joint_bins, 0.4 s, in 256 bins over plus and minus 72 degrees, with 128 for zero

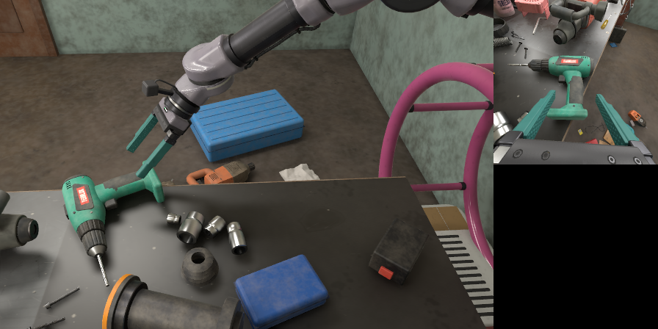R joints 108 70 0 60 -104 -34 -85, 56 -966 912, 26 -66 -70, -93 -36 -1, 80. Camera 680 -781 1459, -74 6 -68, 7 100 1

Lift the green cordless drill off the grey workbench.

125 139 125 114 127 126 136 255
